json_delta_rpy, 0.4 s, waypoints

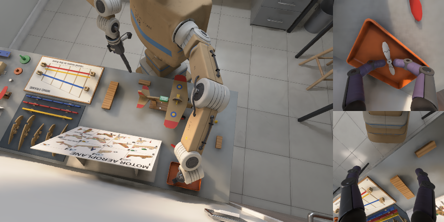R 283 28 102, 0 0 -100, 0 100 0, 126, tips 0 -74 146, 0 74 147. L 372 659 7, 3 3 -100, -98 17 -3, 15, tips 0 18 130, 0 -13 130. Base. Camera 444 617 880, -21 -28 -94, -80 60 0

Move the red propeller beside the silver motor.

{"right": {"position": {"x": 0.0, "y": -0.3, "z": 0.0}}, "left": {"position": {"x": 0.3, "y": 0.0, "z": 0.3}, "grip": 0.19, "thumb": {"thumb_x": 0.0, "thumb_y": 2.5, "thumb_z": -0.1}, "index": {"index_x": 0.0, "index_y": -6.8, "index_z": 0.0}}, "base": {"forward": 0.1, "left": -0.1, "turn_left": 0.0}}
